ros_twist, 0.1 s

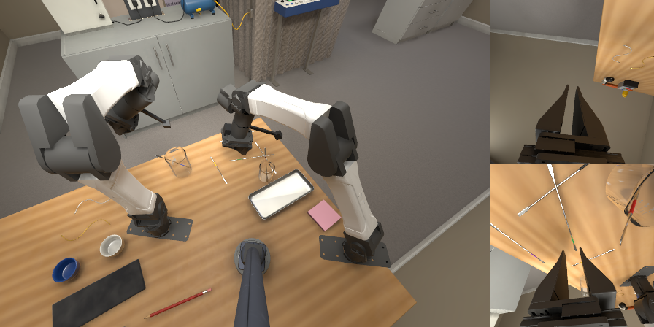R 353 66 880, -4 26 -96, -97 -24 -2, 26. L 298 459 988, -17 82 -54, -96 -26 -10, 14. Camera -89 9 1453, 55 7 -83, 12 -99 0

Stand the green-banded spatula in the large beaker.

right_twist: {linear: {x: -0.017, y: 0.010, z: -0.016}, angular: {x: -0.04, y: 0.02, z: 0.07}}
right_gripper: {position: 0.026}
left_twist: {linear: {x: -0.114, y: 0.184, z: -0.002}, angular: {x: -0.04, y: 0.11, z: 0.61}}
left_gripper: {position: 0.014}
